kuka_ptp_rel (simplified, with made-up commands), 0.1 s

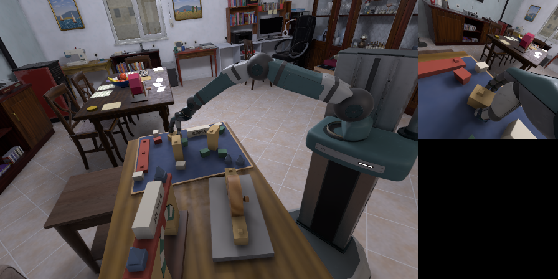R joints 67 63 62 13 32, 384 -700 37, 35 -1 -94, -4 -100 0, 49, tips 15 15 125, 21 80 126, 4 78 126. Torso joints 636. Base. Camera 832 183 589, -52 -67 -53, -75 66 -9

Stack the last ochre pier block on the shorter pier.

GRIP(41.7)
SET_thumb({thumb_x 0.0, thumb_y 1.7, thumb_z 0.1})
SET_index({index_x 0.0, index_y -2.1, index_z 0.0})
SET_middle({middle_x 0.0, middle_y -4.1, middle_z 0.0})
